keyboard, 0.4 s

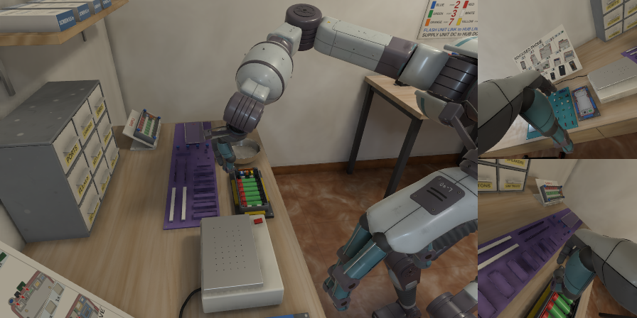R -45 543 755, 4 100 -5, -41 7 91, 5, tips 24 40 134, 27 76 135, 9 55 93. L 193 351 244, 0 100 0, 95 0 31, 119, tips 22 14 152, 30 -130 154, 6 -130 154. Base. Camera 621, 0 56 83, 100 0 0

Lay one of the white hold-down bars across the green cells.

R> a58 r1 s37 k4 q25 l4
